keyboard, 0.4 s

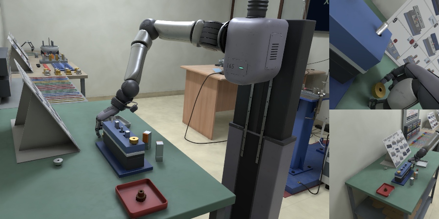R -207 422 952, 0 100 0, -95 0 -32, 23, tips 12 14 104, 13 63 106, 6 36 62, -8 33 55. Base. Camera 436, 2 31 95, 100 -5 0

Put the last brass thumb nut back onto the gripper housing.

> x12 thumb 0 3 0 index 0 -6 0
